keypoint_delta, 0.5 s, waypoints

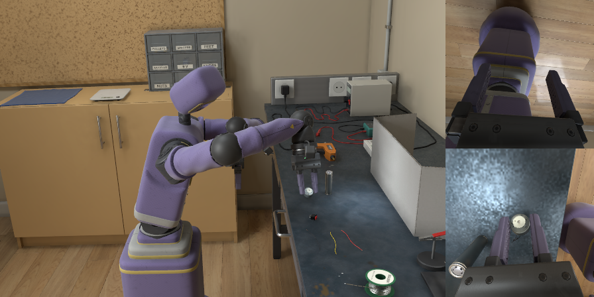R 202 549 1180, 6 92 -38, -99 1 -13, 23. L 23 626 1435, 0 100 0, -2 0 -100, 68. Camera 1382, -1 34 94, 100 4 0

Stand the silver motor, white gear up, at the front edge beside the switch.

R492546557510413395519412395 L500500500501499500501500500
